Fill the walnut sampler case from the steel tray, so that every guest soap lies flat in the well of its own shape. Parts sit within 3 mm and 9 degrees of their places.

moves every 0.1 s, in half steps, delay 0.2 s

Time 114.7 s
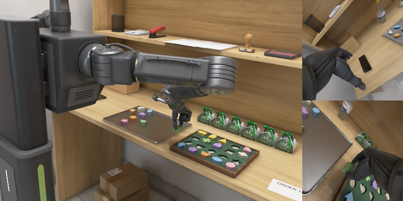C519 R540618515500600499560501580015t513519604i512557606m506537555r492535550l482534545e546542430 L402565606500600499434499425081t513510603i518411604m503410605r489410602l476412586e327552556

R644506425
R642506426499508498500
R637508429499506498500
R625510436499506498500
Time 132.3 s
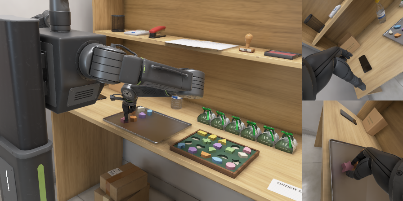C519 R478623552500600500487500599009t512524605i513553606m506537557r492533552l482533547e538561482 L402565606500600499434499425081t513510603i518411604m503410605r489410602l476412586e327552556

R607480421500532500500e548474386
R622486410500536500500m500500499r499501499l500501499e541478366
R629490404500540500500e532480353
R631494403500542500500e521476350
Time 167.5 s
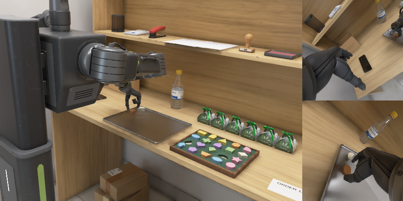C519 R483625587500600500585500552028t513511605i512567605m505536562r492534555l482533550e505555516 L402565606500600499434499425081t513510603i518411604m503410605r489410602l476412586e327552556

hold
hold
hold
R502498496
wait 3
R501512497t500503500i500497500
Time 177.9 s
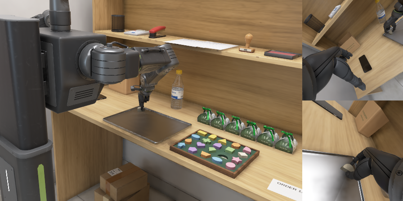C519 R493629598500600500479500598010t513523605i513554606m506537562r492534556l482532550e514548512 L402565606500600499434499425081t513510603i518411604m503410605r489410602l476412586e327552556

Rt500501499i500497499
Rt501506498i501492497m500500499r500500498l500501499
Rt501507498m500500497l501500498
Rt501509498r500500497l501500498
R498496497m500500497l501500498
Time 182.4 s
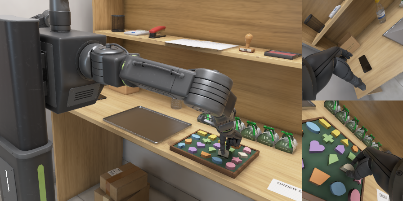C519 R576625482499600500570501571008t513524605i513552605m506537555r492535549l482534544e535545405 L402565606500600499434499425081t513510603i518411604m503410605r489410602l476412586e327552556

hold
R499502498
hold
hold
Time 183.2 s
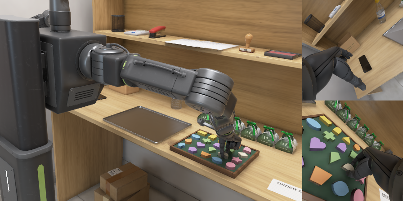C519 R576627482499600500570501572008t513524605i513552606m506537555r492535549l482534544e535545405 L402565606500600499434499425081t513510603i518411604m503410605r489410602l476412586e327552556

R500500500t500498500i500502500
R500496500t500498500i500502500
R500484500t500495500i500506500m500500501r500500501l500500501
R496466498t500490500i500511500m500500504r500500502l500500502
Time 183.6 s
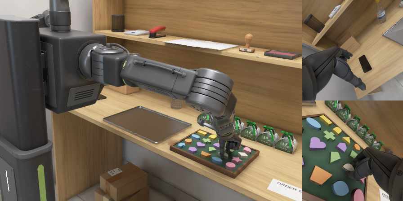C519 R576628482499600500570501572012t513521605i513554606m506537555r492535549l482534544e535545405 L402565606500600499434499425081t513510603i518411604m503410605r489410602l476412586e327552556

R490444490t500486500i500515500r500501503l500500503
R482430480499502498500t500484500i500517500m500500505r500499504
R471418466499504498500t500483499i500518499r500498503
R461414455500506500500t500483498i500516499r500498503l500500501
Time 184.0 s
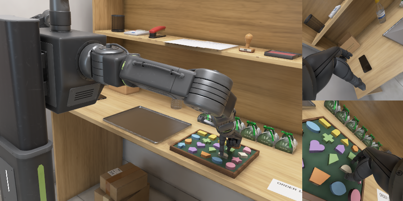C519 R575622481499600500570501571030t513510605i513568606m506537559r492536551l482534547e532545401 L402565606500600499434499425081t513510603i518411604m503410605r489410602l476412586e327552556

R454416448500506500500t500488498i500512498r500500502l500500501
R451422445500506500500t500493499m499500501r500500501l500500501e429512435
R456436451l500500501e434514445
R463448459500504500500
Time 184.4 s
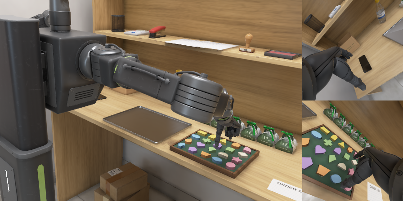C519 R569608474500600500572500569058t513491603i513587604m506537562r492534555l482534548e522545390 L402565606500600499434499425081t513510603i518411604m503410605r489410602l476412586e327552556

R473462469l501499501
R481474479
hold
hold
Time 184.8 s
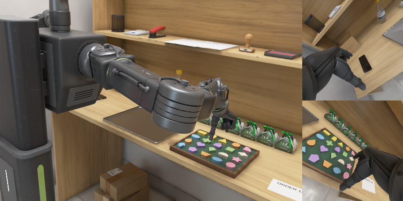C519 R563600468501600500574499567060t513489603i513586605m505537562r492534555l482533550e514547384 L402565606500600499434499425081t513510603i518411604m503410605r489410602l476412586e327551556

R499498498
hold
hold
hold
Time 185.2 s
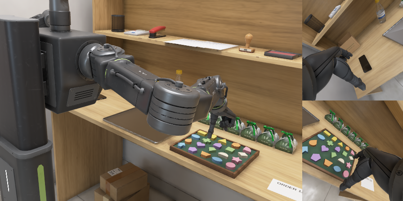C519 R562598467501600500574500567060t513489603i513586605m505537562r492534555l482533550e513547384 L402565606500600499434499425081t513510603i518411604m503410605r489410602l476412586e327552556

hold
hold
hold
hold
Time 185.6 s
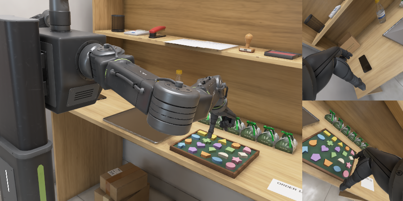C519 R562598467500600500574500567060t513489603i513586605m505537562r492534555l482533550e513547384 L402565606500600499434499425081t513510603i518411604m503410605r489410602l476412586e327552556

hold
hold
hold
hold
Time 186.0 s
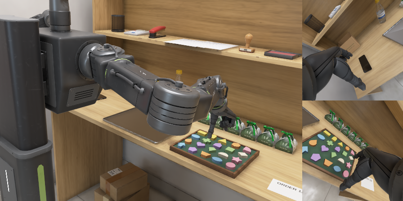C519 R562598467500600500574500567060t513489603i513586605m505537562r492534555l482533550e513547384 L402565606500600499434499425081t513510603i518411604m503410605r489410602l476412586e327552556

done
